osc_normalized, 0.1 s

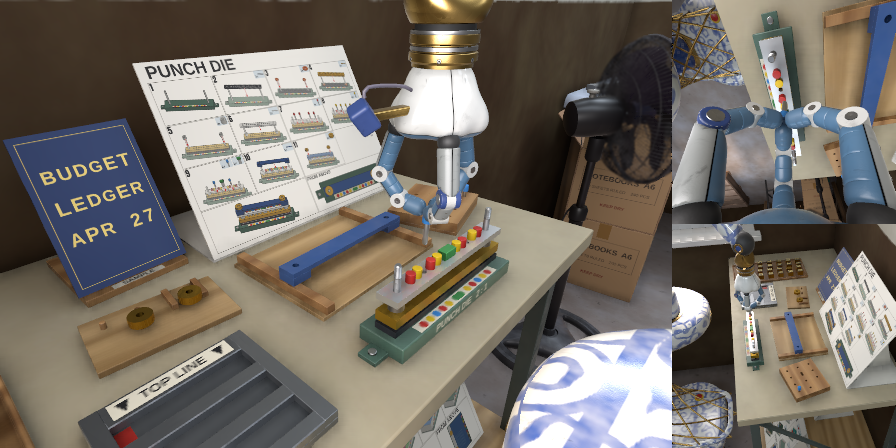R 387 -48 933, 1 0 -100, 78 -62 1, 5, tips 0 -11 133, 9 5 132, -9 5 133. Base. Camera 158 301 1126, 65 -61 -44, -69 -72 -2

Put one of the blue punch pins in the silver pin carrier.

[-0.005, 0.004, -0.033, 0.000, 0.000, 0.000, 1.00, 0.000, 0.000, 0.000, 0.000, 0.000, 0.000, 0.000, 0.000, 0.000, 0.000, 0.000, 0.000]
